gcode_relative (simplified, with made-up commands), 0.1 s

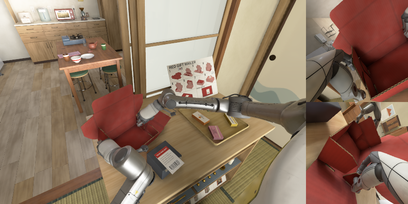R 673 -41 42, 41 17 -90, -12 98 13, 0, tips 19 44 122, 20 58 123, 7 48 68, -11 47 60. L 541 190 90, 30 7 -95, -92 -24 -31, 69, tips 12 -9 134, 25 -95 135, 7 -93 135, -11 -44 71. Base. Camera 130 242 667, 66 -44 -60, -55 -84 1

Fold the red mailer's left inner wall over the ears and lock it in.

T1 G91 G1 X-0.1 Y0.3 Z0.1 A0.0 B0.0 C0.0 S0.1
T2 G91 G1 X0.0 Y0.0 Z0.0 A0.0 B0.0 C0.0 S69.4
T2 M100 (index) 0.4 1.8 0.2
